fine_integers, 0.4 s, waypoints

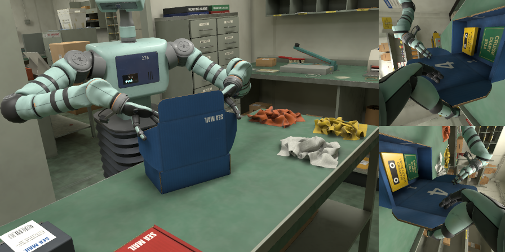R 523 -161 196, 71 4 -70, 1 100 7, 53, tips 11 9 105, 17 72 106, 4 77 105. L 554 88 196, 68 -21 -70, 23 97 -7, 66, tips 11 1 104, 18 -78 105, 4 -77 105. Base. Camera 1337 -525 510, -81 49 -32, 53 84 -7
52331,-16133,19588,425,23532,779,5300,1107,915,10483,1716,7214,10604,411,7735,10509,55447,8755,19638,2412,23457,-1983,6580,1117,51,10434,1790,-7832,10492,442,-7747,10489,0,0,0

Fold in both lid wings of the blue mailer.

51433,-15200,19525,3705,23268,-420,5566,1290,630,10470,1717,7564,10513,304,7525,10499,54346,8160,19575,-777,23577,-843,6479,1384,-94,10442,1786,-7838,10489,291,-7884,10489,-10,3,3
